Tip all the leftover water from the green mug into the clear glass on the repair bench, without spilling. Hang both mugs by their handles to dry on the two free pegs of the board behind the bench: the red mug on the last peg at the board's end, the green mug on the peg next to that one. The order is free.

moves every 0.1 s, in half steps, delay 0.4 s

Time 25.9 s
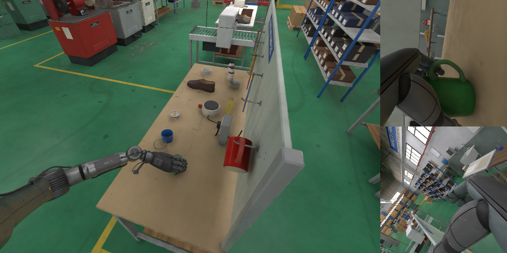C545 R562519283486505599599501514114t518487647i525624648m505625649r485625645l467623622e546599205 L480707381552570549421517559104t518505648i525384649m504384649r485383644l467386627e369651323

Lt500494500i500507500m500507500r500508500l500507503
Lt500491500i500510500m500510500r500511500l500510503
Lt500490500i500510500m500511500r500511500l500510501
Lt500490500i500511500m500510500r500511500l500510500
Lt500490500i500511500m500510500r500511500l500510500
Lt500491500i500511500m500499500r500499500l500510500
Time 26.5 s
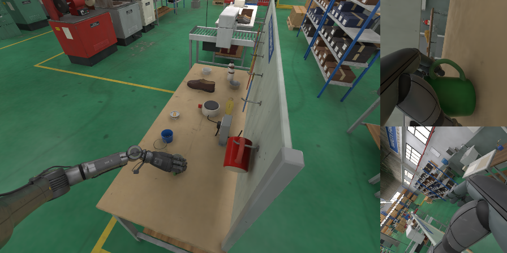C545 R562519283486505599599501514114t518487647i525624648m505625649r485625645l467623622e546599205 L480707382552570549421517559091t518500648i525391649m505390649r485391644l467393630e369651323

Lt500496500i500502500m500501500r501501500l500498500
Lt501482499i500507500m500504499r501502500
Lt502469496i500515498m500509498r500504500
Lt502465495i500518498m500510498r500505500
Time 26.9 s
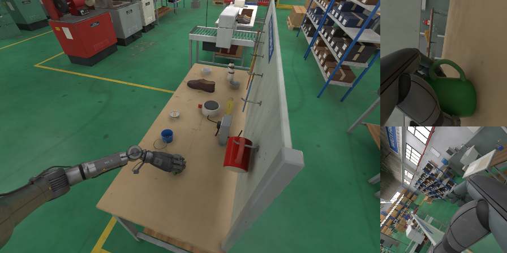C545 R562519283486505599599501514114t518487647i525624648m505625649r485625645l467623622e546599205 L481707381552570549421517559074t518492648i525402649m505399650r485400645l467407630e369651323

Lt502464494i500521497m500512498
Lm501513498l500503500
hold
hold
